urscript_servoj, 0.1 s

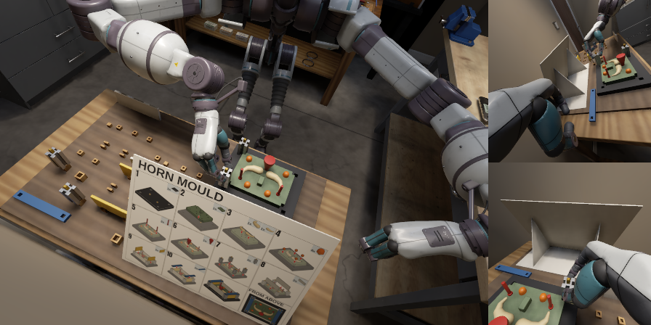R joints 124 52 -85 119 50 -63 100, 782 -80 916, 17 48 -86, 97 -25 6, 9, tips 21 37 153, 23 77 155, 9 55 78. L joints 122 40 -66 54 114 -83 -61, 930 301 956, 3 -13 -99, -26 96 -13, 8, tips 24 -38 133, 26 -79 135, 9 -54 93. Torso joints 271. Base. Camera 1135 -41 1494, -57 1 -82, -16 98 13
servoj([2.1642, 0.9099, -1.4874, 2.0822, 0.8702, -1.0958, 1.7440]) # right
rq_move(235) # right
set_thumb([0.021, 0.037, 0.153]) # right
set_index([0.023, 0.077, 0.155]) # right
set_middle([0.009, 0.055, 0.078]) # right
servoj([2.1235, 0.7039, -1.1511, 0.9490, 1.9918, -1.4535, -1.0603]) # left
rq_move(237) # left
set_thumb([0.024, -0.038, 0.133]) # left
set_index([0.026, -0.079, 0.135]) # left
set_middle([0.009, -0.054, 0.093]) # left
set_torso([0.271])
set_base([0.000, 0.000, 0.0000])

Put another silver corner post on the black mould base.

servoj([2.1630, 0.9057, -1.4862, 2.0851, 0.8594, -1.1124, 1.7643]) # right
rq_move(255) # right
set_thumb([0.023, 0.050, 0.150]) # right
set_index([0.025, 0.064, 0.151]) # right
set_thumb([0.024, -0.037, 0.133]) # left
set_base([0.000, 0.000, 0.0003])
